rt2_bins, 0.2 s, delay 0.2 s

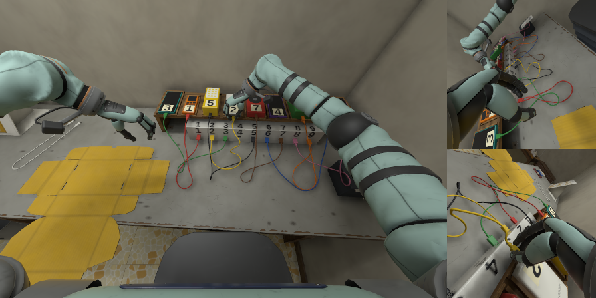R 577 -40 129, 0 0 -100, -4 100 0, 8, tips 13 30 104, 20 50 105, 5 50 105. L 397 232 218, 0 0 -100, -26 97 -1, 30, tips 12 -18 104, 20 -60 105, 5 -61 105. Base. Head 0 48. Camera 121 1 536, 59 0 -81, 0 -100 0

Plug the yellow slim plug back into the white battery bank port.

0 129 128 128 128 128 128 255 128 128 128 128 128 128 128 128 128 128 128 128 128 128 128 160 128 128 128 128 128 128 128 128 128 128 128 128 128 128
